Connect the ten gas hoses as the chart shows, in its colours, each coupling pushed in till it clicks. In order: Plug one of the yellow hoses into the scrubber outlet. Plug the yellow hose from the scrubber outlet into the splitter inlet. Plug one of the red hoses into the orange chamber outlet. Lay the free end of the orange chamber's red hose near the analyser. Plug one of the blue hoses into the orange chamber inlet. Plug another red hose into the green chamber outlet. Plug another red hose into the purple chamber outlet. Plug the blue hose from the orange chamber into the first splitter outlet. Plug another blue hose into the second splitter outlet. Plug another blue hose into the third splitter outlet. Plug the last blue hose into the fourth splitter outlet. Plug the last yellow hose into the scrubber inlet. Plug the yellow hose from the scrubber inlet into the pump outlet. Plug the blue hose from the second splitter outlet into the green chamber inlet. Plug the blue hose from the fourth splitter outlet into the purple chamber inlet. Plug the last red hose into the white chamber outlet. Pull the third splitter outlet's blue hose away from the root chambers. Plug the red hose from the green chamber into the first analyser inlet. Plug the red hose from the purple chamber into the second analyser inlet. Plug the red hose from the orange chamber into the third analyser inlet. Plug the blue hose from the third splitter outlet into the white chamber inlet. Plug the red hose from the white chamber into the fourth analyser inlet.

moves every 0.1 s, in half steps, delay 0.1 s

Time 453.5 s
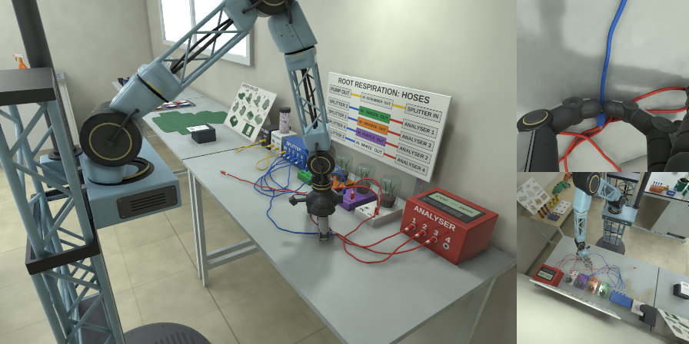C525 R553665468509599505507494600000t500486658i530617663m500509660r470619662e506487461

R466496504i500495503r500496503
R468490504i500495504r500494505
R479480504i500496503r500492505
R488472502i500497502r500495503
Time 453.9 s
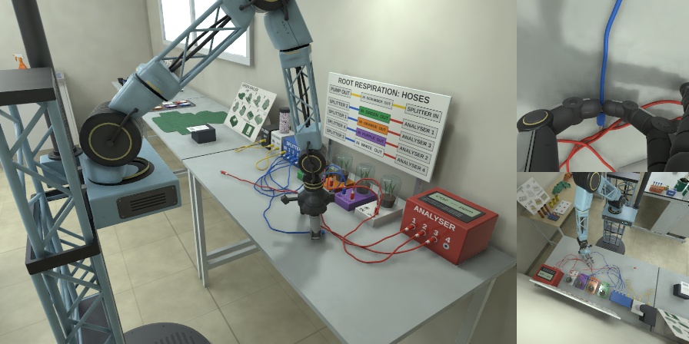C525 R547663469510599505506494600000t500486658i530612666m500509660r470615665e504484461

R496468500
R500478500r500499501
R500492500
hold
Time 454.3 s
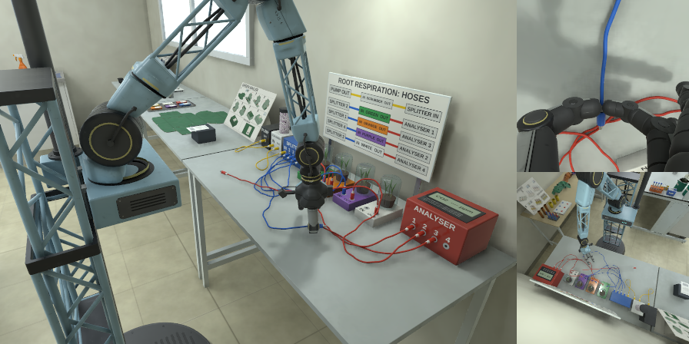C525 R546658469510599505506494600000t500486658i530610668m500509660r470611668e500480461

hold
R498488499500512494500
R498476499501526487500
R494462498503538477500
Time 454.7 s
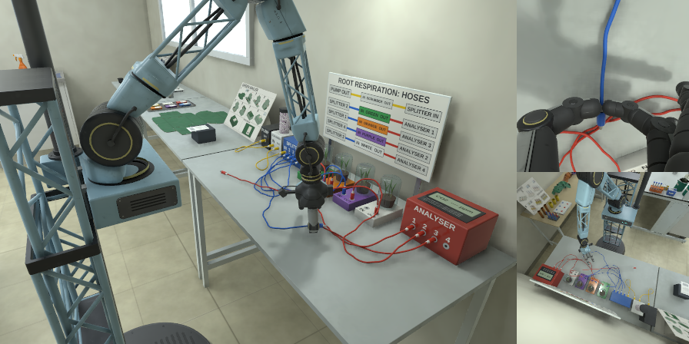C525 R546656469513599505512494599000t500486658i530610668m500509660r470610668e498478462

R495456496508548471500
R496452494512550470500i500502499r500502499
R498454495516548470500i500503498r500503498e478470433
R502456501521546470500i500503498r500503498e484478438
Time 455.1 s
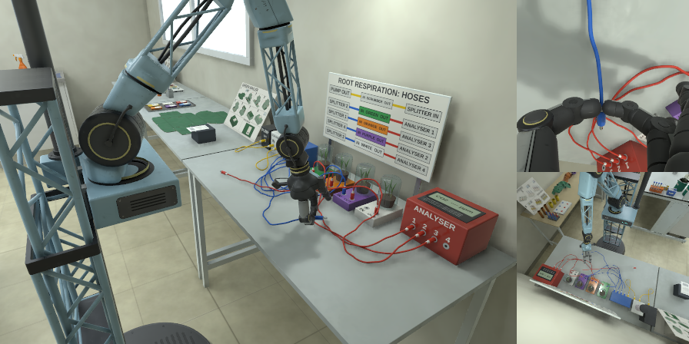C525 R545647468533594503543482589000t500486658i530611667m500509660r470611668e491470451

R509456506527544470500i500503498r500503498e491486436
R517458507531544472500e499494437
R521466511535540471500i500502499r500502498e512508438
R526474517541538473500
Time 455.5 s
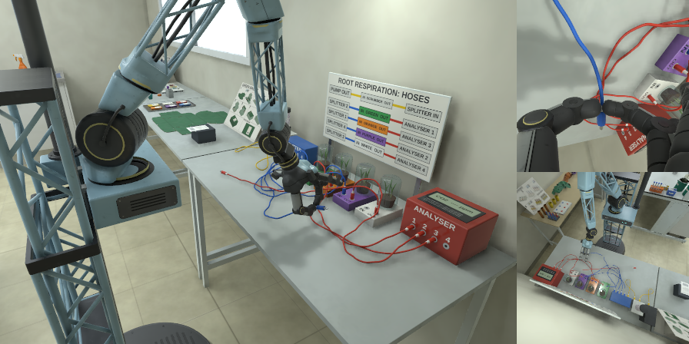C525 R548638469554584506562456564000t500486658i530614665m500509660r470614665e491469439

R532480522547536476500
R537484521550536477500
R536488523554534479500
R536488523555532481500
